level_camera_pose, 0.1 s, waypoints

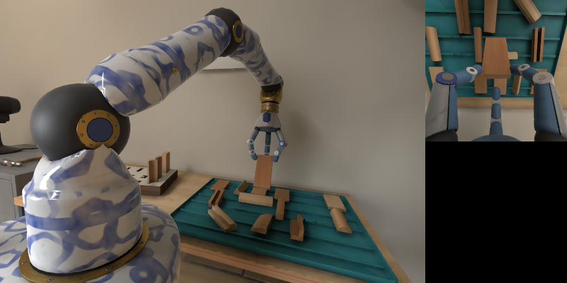R 181 152 691, -8 97 -23, -66 12 74, 52, tips 0 -36 147, 31 18 147, -26 15 146. Base. Camera 314, 0 15 99, 100 -3 0
R545538423492597477434512574052t500500500i500500500m500500500 B500500500

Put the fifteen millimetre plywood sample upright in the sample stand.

R530533430501597477416514553036t500505499i495494498m501499500 B500499499
